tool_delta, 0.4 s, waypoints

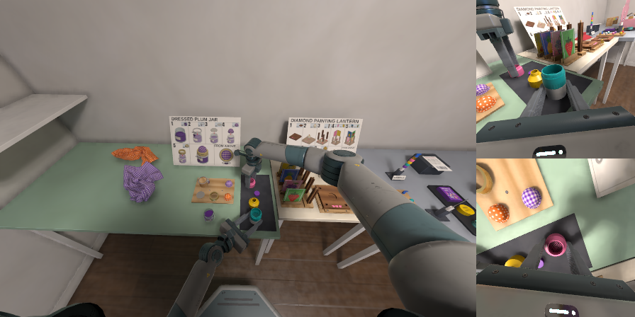R 70 727 535, 0 100 0, 55 0 84, 53. L 79 728 329, 68 31 66, 70 0 -72, 50. Base. Camera 747, 0 71 70, 100 0 0

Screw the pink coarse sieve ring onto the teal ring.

R491487473500500470497 L500500500500500500491 B500500500
